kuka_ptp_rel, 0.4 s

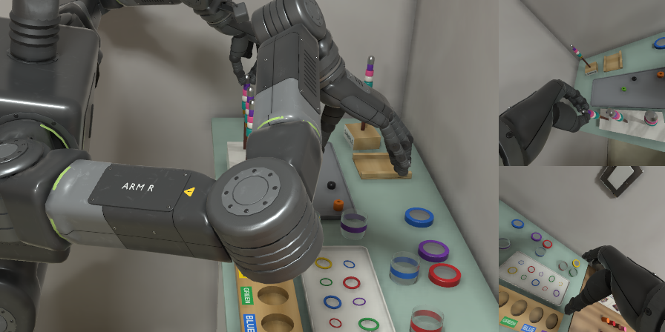R joints 110 35 -72 114 -107 101 -106, 471 -98 1054, 0 0 -100, 100 0 0, 96, tips 15 -12 123, 21 106 124, 4 106 125, -13 107 122, -28 104 102. L joints 128 94 -101 137 67 -94 71, 364 405 961, -1 1 -100, -85 -53 0, 6, tips 17 -35 124, 24 -55 126, 6 -58 125, -10 -40 59, -21 -40 54. Torso joints 207. Base. Camera 235 -1071 1584, 8 87 -48, 100 -7 4

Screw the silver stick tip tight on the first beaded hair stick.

R: PTP_REL {A1 -0.41, A2 0.17, A3 -0.30, A4 0.16, A5 -0.27, A6 -0.36, A7 0.05}
L: PTP_REL {A1 7.18, A2 7.40, A3 -5.61, A4 -9.83, A5 20.32, A6 14.91, A7 -52.83}
L: GRIP(0.0)
L: SET_thumb({thumb_x -0.3, thumb_y -3.1, thumb_z -0.8})
L: SET_index({index_x -0.2, index_y 1.2, index_z -0.7})
L: SET_middle({middle_x -0.2, middle_y 2.2, middle_z -0.9})
L: SET_ring({ring_x -0.4, ring_y -0.9, ring_z -1.1})
L: SET_little({little_x -0.2, little_y -0.5, little_z -1.4})
SET_torso({t1 2.6})
